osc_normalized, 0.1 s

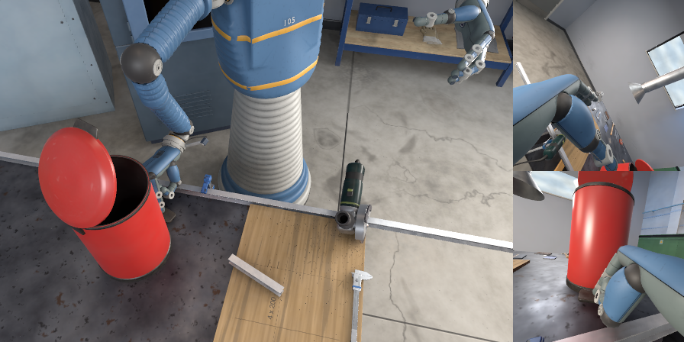R 413 -736 918, 59 -34 -73, 15 -85 51, 0, tips 37 70 129, 31 80 199, 11 70 120, -19 65 107. L 724 82 1464, -9 -99 -7, -97 7 25, 154, tips 26 17 196, 37 -167 199, 7 -168 200, -22 -169 194. Camera 1233 -860 2071, -52 34 -78, 54 84 0

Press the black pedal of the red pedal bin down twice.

[0.000, -0.003, -0.002, 0.000, 0.000, 0.000, 1.00, 0.000, 0.000, 0.000, 0.000, 0.000, 0.000, 0.000, 0.000, 0.000, 0.000, 0.000, 0.000, 0.001, -0.005, 0.000, 0.000, 0.000, 0.000, -1.00, 0.000, 0.000, 0.000, 0.000, 0.000, 0.000, 0.000, 0.000, 0.000, 0.000, 0.000, 0.000]
